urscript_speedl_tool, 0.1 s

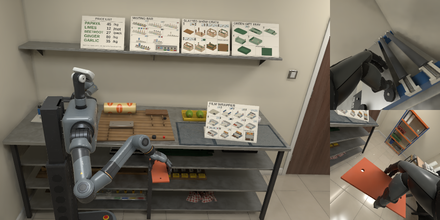R 20 930 1173, 0 100 0, 99 1 14, 84, tips 16 -4 124, 28 97 125, 6 97 125, -17 98 122. L -759 1030 2237, -7 100 -1, 100 7 6, 36, tips 18 -22 123, 26 -74 125, 6 -75 125, -13 -40 67. Base. Camera 1131, 2 43 90, 100 -6 0

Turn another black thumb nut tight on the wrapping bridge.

speedl(in_tool([0.000, 0.000, 0.000, 0.00, 0.00, 0.00]), a=5) # right
rq_move(70) # right
set_thumb([0.000, 0.000, 0.000]) # right
set_index([0.000, 0.000, 0.000]) # right
set_middle([0.000, 0.000, 0.000]) # right
set_ring([0.000, 0.000, 0.000]) # right
speedl(in_tool([0.024, 0.070, -0.004, 0.00, 0.00, 0.00]), a=5) # left
rq_move(152) # left
set_thumb([0.000, 0.000, 0.000]) # left
set_index([0.000, 0.000, 0.000]) # left
set_middle([0.000, 0.000, 0.000]) # left
set_ring([0.000, 0.000, 0.000]) # left
set_base([0.000, 0.000, 0.00])
